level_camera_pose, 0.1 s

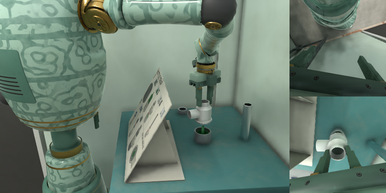R 211 368 862, 0 100 -1, 89 0 46, 39. L -303 541 1060, 0 100 0, -86 1 50, 110. Base. Camera 537, -2 36 93, 100 4 0
R553592465500600499589500546039 L424635515500600500414501550110 B500500500

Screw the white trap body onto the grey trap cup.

R553594465500600500589500546029
